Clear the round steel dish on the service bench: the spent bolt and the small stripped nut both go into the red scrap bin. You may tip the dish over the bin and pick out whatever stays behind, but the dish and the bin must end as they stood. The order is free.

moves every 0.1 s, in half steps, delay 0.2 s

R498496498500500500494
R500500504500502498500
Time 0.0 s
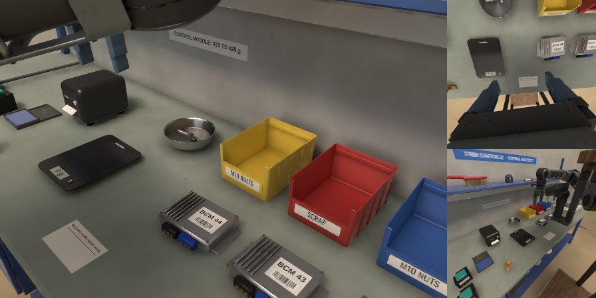C533 R445560413509600501581493441094e488509336

R503506510503506494487
R508516523505512488500
R513524537506518480490
R516532548506522476500
R517538552508526477494
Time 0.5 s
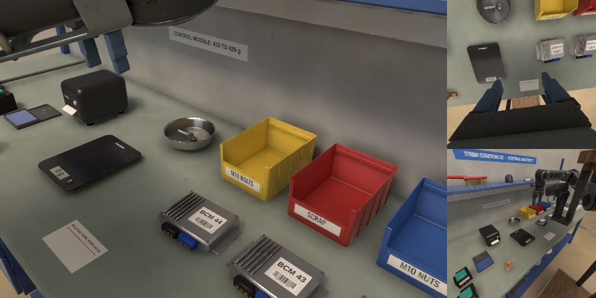C533 R447563417517598502575488435074e488508342

R519540554510528477500e488496565
R521542556510528477493e485500571
R519544558512528479500e485510571
R519548558512530479494
R519550558512530481500
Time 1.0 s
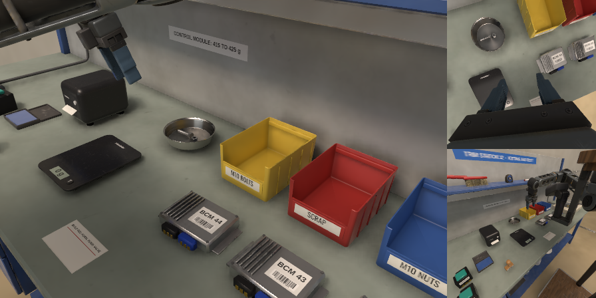C533 R453575432537593503553481418061e485508359

R521552560512530483493
R521552560512532483500
R519554560512532483494
R519558560511532485500
R518560562513532487500e470548567
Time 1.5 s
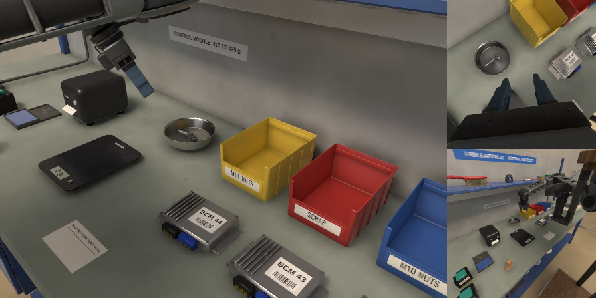C533 R458589448552586499525484405042e480517378

R518562562513532487500e464548569
R518562562511532487500
R519564560511534489500
R519564560511534489500
R517560554511530489500
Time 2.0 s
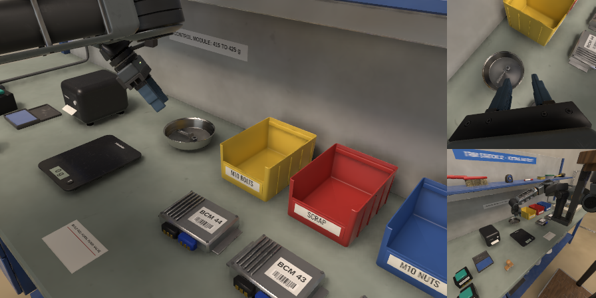C533 R463604463559580491498491400042e473528392

R514552545509526491500
R511538535507520495500
R506526523504514496500
R503512510
R500502502502502500500
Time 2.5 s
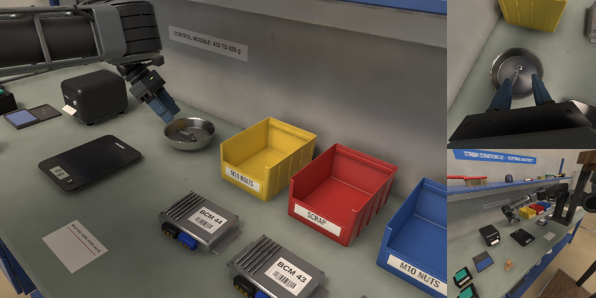C533 R467618476562577482473499404042e460543406

hold
hold
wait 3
R500494496
hold
hold
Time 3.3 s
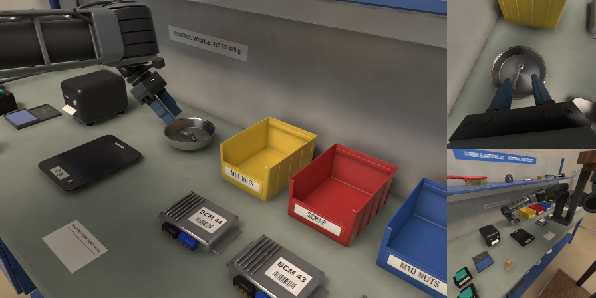C533 R467619476562577482472500404042e460544407

hold
R506502501500502500500
R514512503500504498500
R526528506500506498500e485518511
R531538509500508498500e479524514
R530540507500508500500
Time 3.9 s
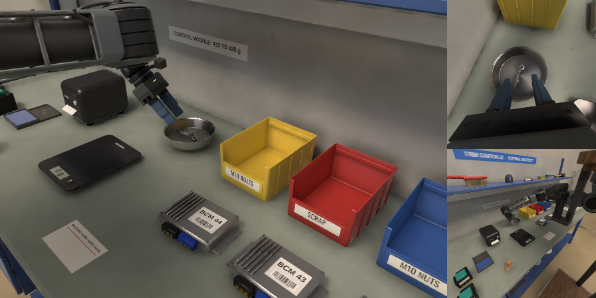C533 R469621477562576481470500405042e458546408

R522538502
R514526499
R506516499
R502506498
hold
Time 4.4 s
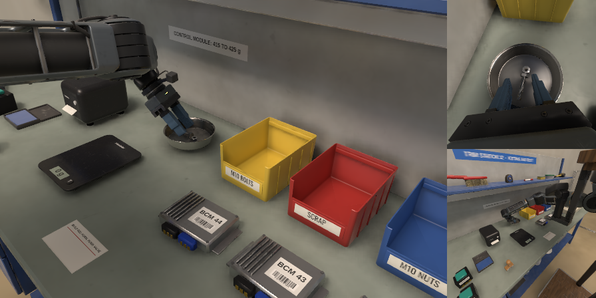C533 R475631478561576478466500406042e455552409

hold
R500496498500500500460
R500496498500500500460
R498496498500500500460
hold
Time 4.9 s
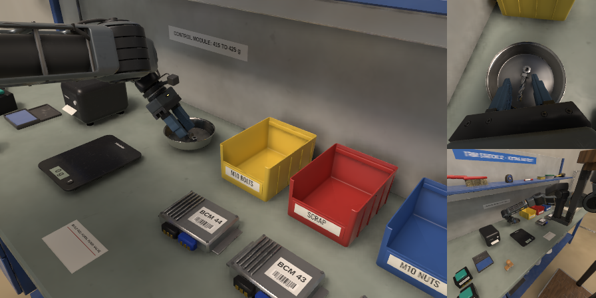C533 R476632478561576478466500406042e455552409

R498496498500500498460
hold
hold
hold
hold
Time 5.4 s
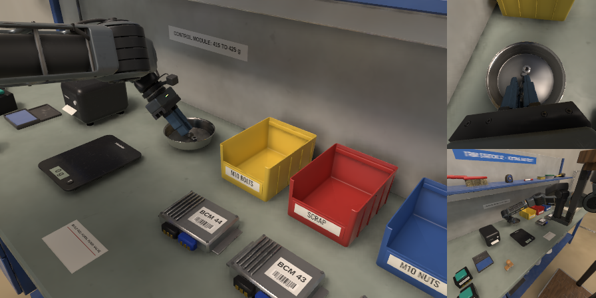C533 R475632478561576478466500406009e455552410

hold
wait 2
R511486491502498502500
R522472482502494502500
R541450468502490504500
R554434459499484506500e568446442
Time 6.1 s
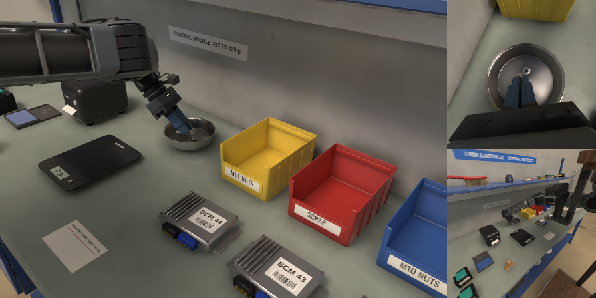C533 R478630477561577480468500405008e458550407

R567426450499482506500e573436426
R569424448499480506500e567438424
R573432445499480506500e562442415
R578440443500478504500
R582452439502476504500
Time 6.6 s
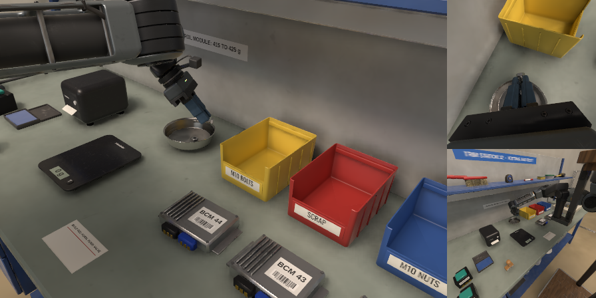C533 R494613465560580490484499401008e476535388

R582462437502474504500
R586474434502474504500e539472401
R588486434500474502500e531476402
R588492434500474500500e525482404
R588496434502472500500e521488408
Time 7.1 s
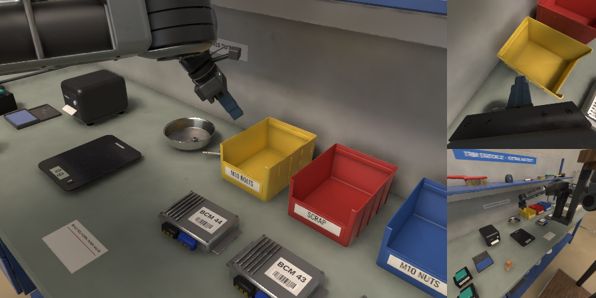C533 R516605449558581504507500400000e487526362

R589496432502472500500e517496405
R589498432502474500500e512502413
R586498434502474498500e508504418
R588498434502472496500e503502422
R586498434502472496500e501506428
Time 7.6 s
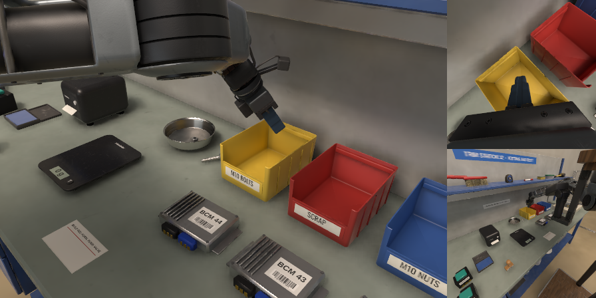C533 R539605432555581518531501405000e491525338

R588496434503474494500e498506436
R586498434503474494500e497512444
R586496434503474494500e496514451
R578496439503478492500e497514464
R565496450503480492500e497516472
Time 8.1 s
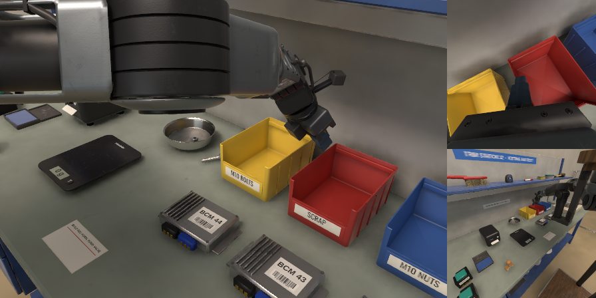C533 R563605415552579533553501415000e490527322

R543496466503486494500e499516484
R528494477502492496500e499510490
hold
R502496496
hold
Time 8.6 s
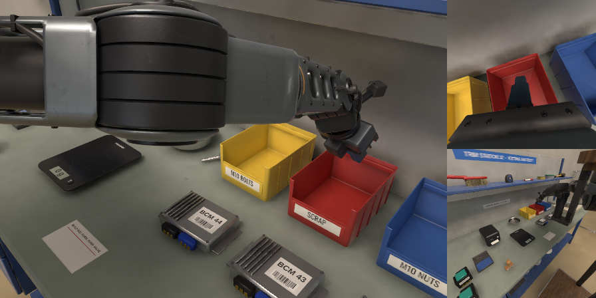C533 R574606406551576540562500421000e490529318

hold
R496496500
hold
R492492501500500500536
R479488508
R458480520500502500500
R435472532500504502500
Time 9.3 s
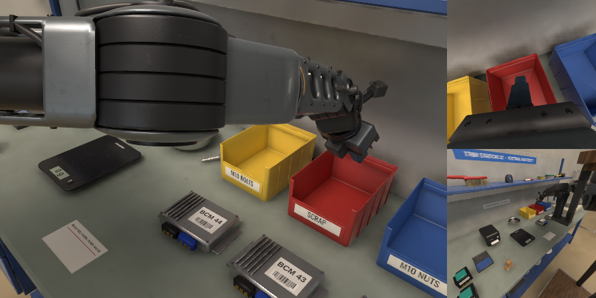C533 R572605407551576540562500421000e490528317

R416468540500506502500
R408470544500506500500
R403476545500506500500e499474510
R403478547500506502500
R403482547500508502500
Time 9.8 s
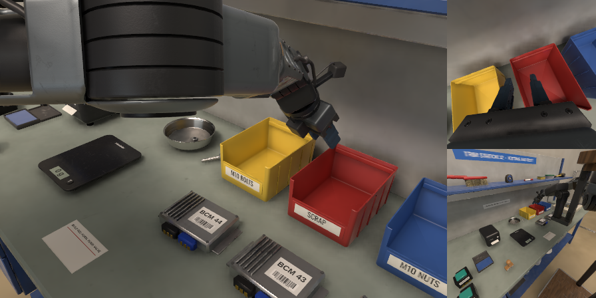C533 R554599416553576538558500419036e489522317

R401488547498508502500
R401492547498506500500
R401496547500506500500
R403502547500506502500e503502551
R403508547500506502500
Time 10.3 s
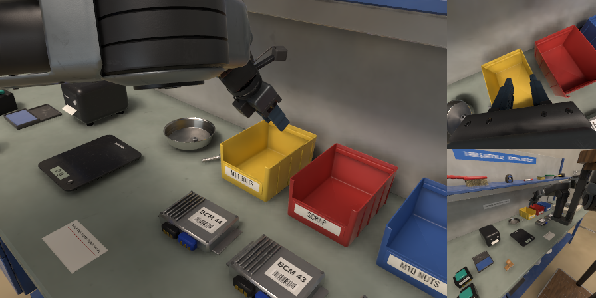C533 R527596430555577534552500415036e490520325

R403520545500506500500
R408530544500506500500
R412544542500506500500
R418552541500506500500
R427558533500506500500e493546572
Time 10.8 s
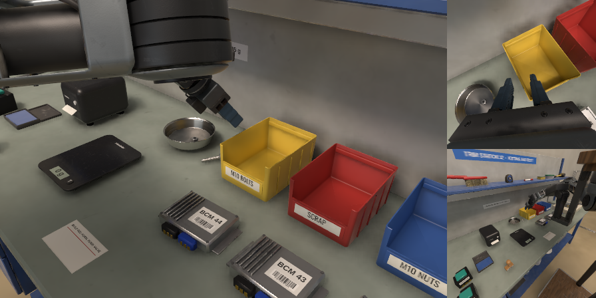C533 R504603441556577531547500412036e491526341

R441556527e492542560
R458544518500502500500
R473532510
R486512505500502500500
hold
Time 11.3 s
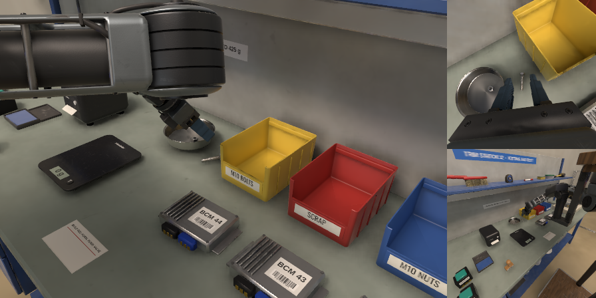C533 R490616448557577529545500411036e489536354

R498498500
hold
hold
R504508500
R510524503
R517544508
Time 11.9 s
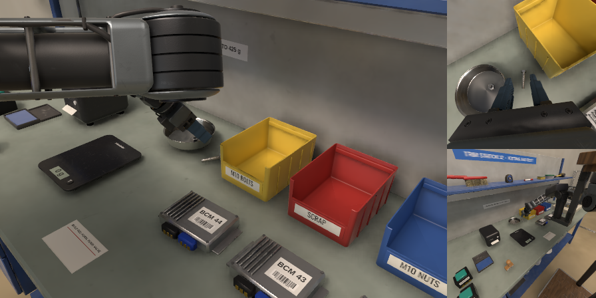C533 R490618449557577528544500410036e489537355

R521558512
R521560512
R517554508
R512536505
R506522503500498500500
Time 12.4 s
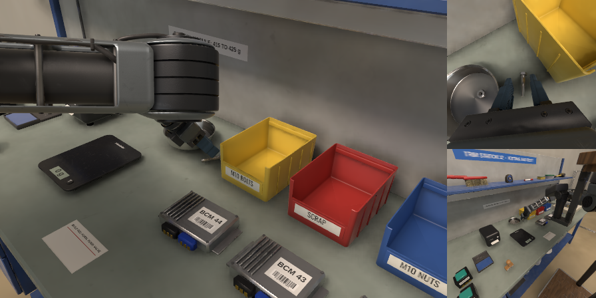C533 R495632451557577528544500410036e487547358

hold
R498500498
hold
R498496498500500500464
hold
R500496500
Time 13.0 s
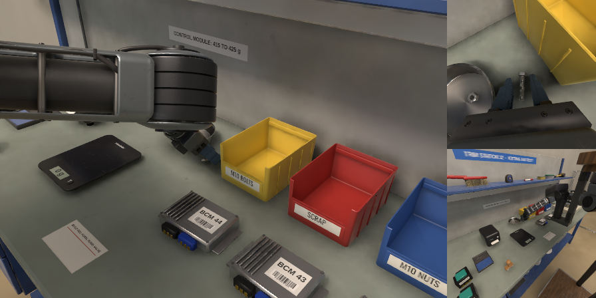C533 R496636452557577528545500410036e487549358

hold
hold
hold
hold
hold
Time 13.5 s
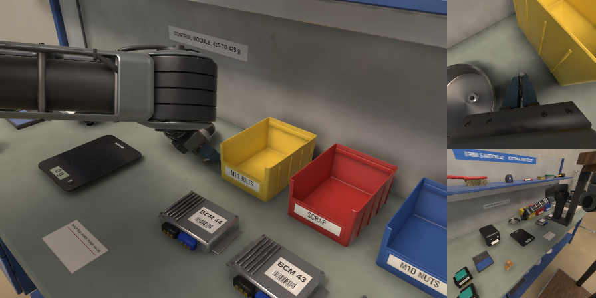C533 R496635452557577528545500410009e487549358

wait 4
R496496500
hold
hold
hold
R500482498
R500462498
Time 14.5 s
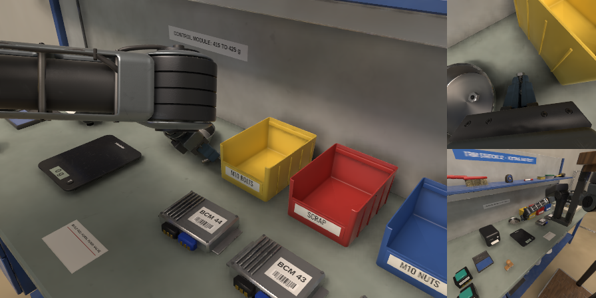C533 R496635452557577528545500410008e487549359

R500432498
R502410496e509436487
R513394493
R523394486
R540402476500498500500
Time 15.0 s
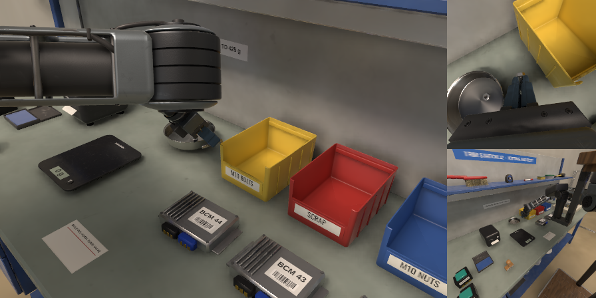C533 R497618451557577529545500411008e489537355

R555414465500494500500
R572436456500494500500
R583456449500494500500e505466428
R589478446502492500500e502478430
R592492444502492498500
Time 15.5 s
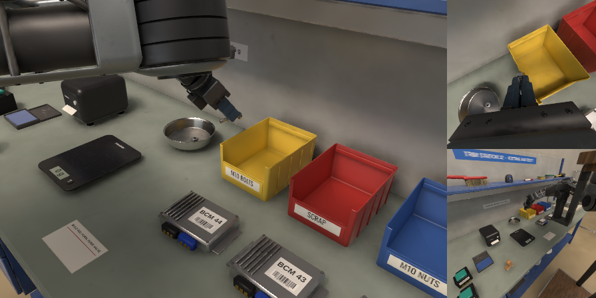C533 R510600443556577530548500412008e490525344

R592504444500492498500
R592506444500492498500
R592508444500492500500
R592508442500492500500
R590508444500492498500
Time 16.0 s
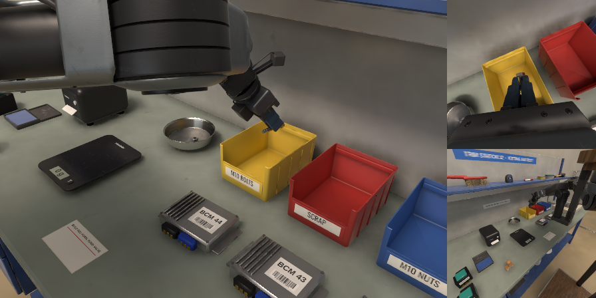C533 R537601428553577535555500416008e490523325

R590510444502492498500
R590508444502492498500e499506484
R589506446500492498500
R579504451500494498500
R564506460500496498500
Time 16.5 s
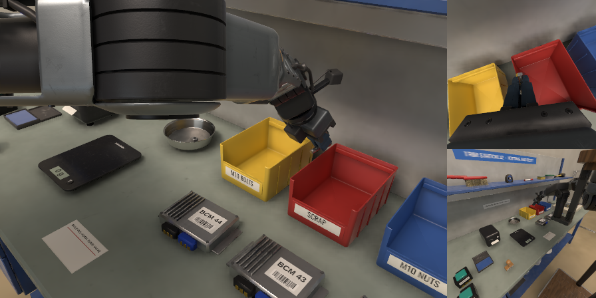C533 R561604414551577539561500421008e489524319

R545502470500496498500
R526498482
R511496491
hold
hold
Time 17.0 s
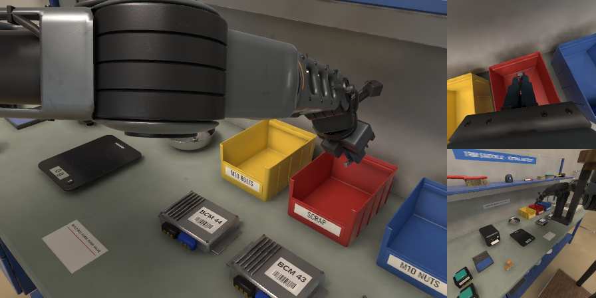C533 R572605407550576541563500422008e490528318

hold
hold
hold
R496496502
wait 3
R500508502
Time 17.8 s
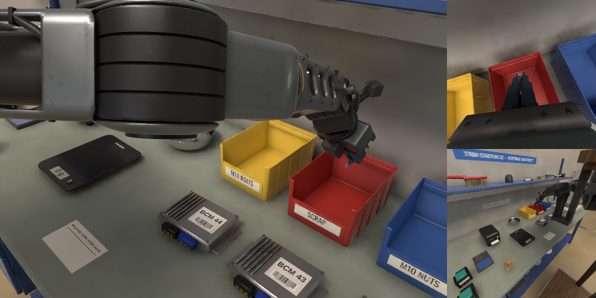C533 R572606408550576541563500422008e490528318

R504524504
R507550511
R513566513e505550537
R515580515
R515578513
R511570511
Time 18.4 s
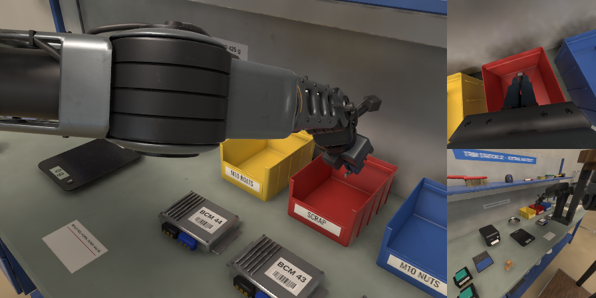C533 R574618410550576541563500422008e490538325

R509554507
R506538505
R502522502500500500522
R498508502
hold
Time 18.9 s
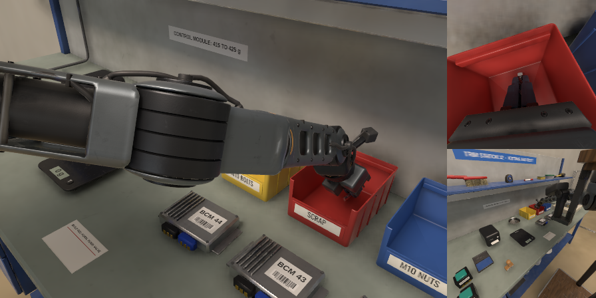C533 R577634412550576541563500422008e490550331

hold
hold
hold
hold
hold
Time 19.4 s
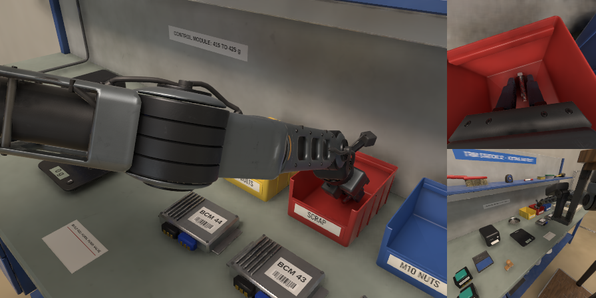C533 R577634413550576541563500422030e489551332

hold
hold
R500496498
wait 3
R494478497
R492458495e505466484
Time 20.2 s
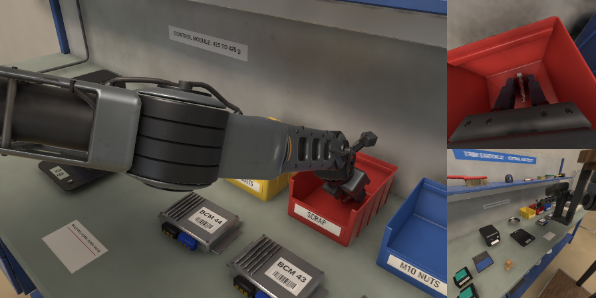C533 R578634412550576541563500422030e489551332

R487428491e507442470
R477406492500498500504e505422462
R462394498500496500500
R445402513500494502500
R425422529500490502500
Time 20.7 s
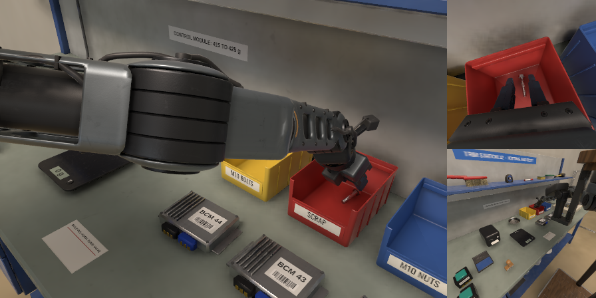C533 R574619411550576541564500423030e490535323

R412444542498486502500
R401468555498484502500e498460504
R398486561498484502500
R396496565500482502500
R398498565500482502500
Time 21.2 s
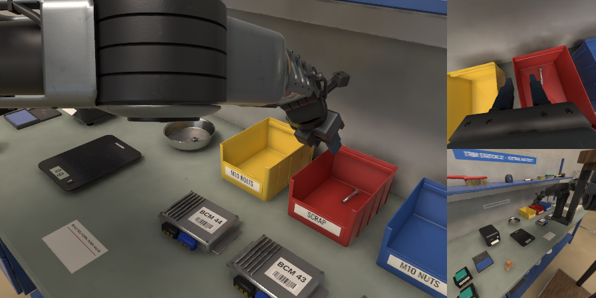C533 R554605421545577545571500430034e490523321

R400498563500482502500
R400498563500482500500
R398500563500482500500e503502534
R398500563500484500500
R400500563500484500500
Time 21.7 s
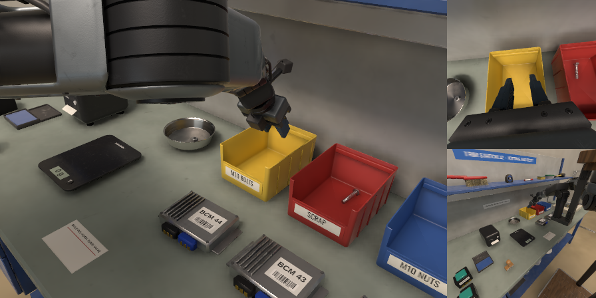C533 R531605435538578551580500440034e490523325

R400502563500482500500
R400508561502482500500
R398514559502484500500
R400522557502484500500
R403530555502484500500
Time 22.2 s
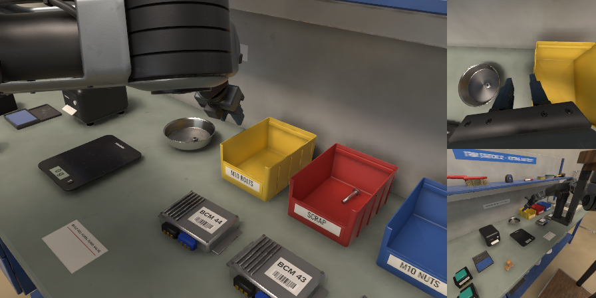C533 R503607453529577556589500455034e491528338

R415534548502486500500
R430532538502488498500
R451524526
R471516513500496500500
R485506507
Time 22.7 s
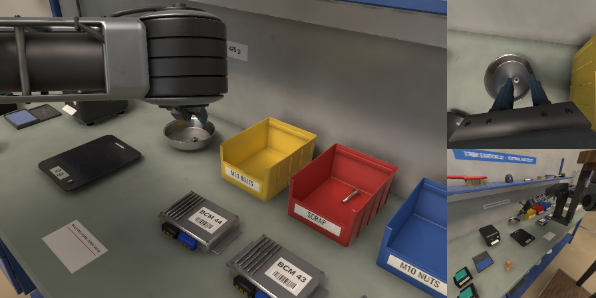C533 R481615466522576561594500466034e490538350

hold
hold
R498496498
R498498500
R500506504
R503518510
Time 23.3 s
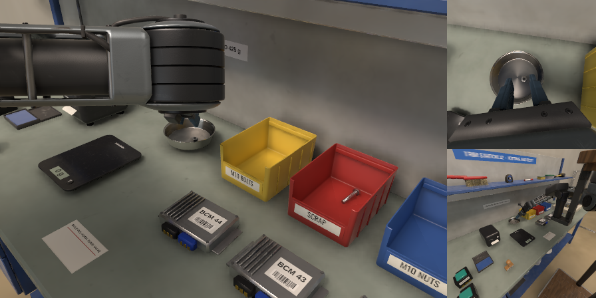C533 R479617468521577561594500467034e489539351

R506534519
R508548525
R508550523
R506542517
R503528510
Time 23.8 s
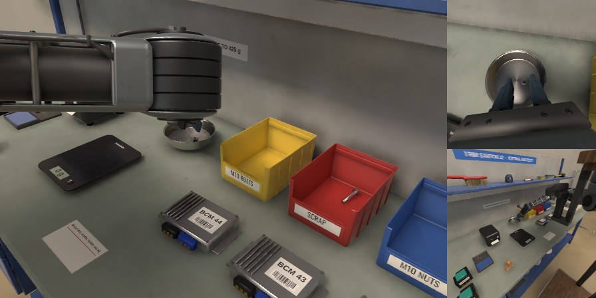C533 R481626472521577561594500467034e488546357

R501518506
R500508502
hold
hold
R498496498500500500466
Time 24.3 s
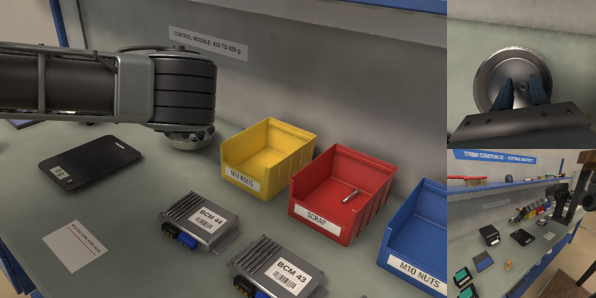C533 R481632474521577561594500467034e487550359

hold
R498496500
hold
hold
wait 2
R498496498
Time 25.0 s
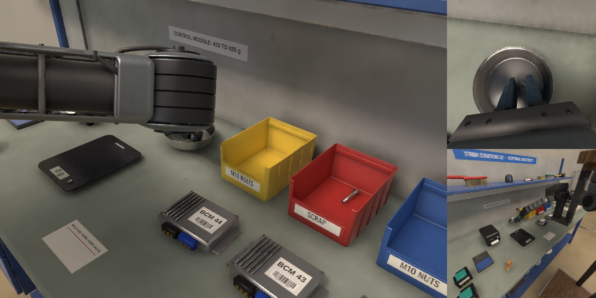C533 R481632475521577561594500467016e487550359

hold
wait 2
R505482494
R513464487500502500500
R526438474500504500500
R538418463498508502500
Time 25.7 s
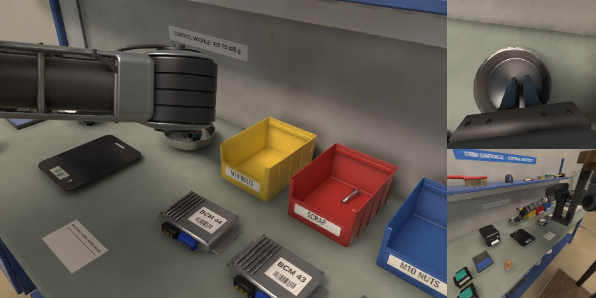C533 R483629473522577561594500466015e487547357

R550410454498510502500
R557418447498510502500
R566432438498512502500
R575444433496514502500
R579462427496516502500
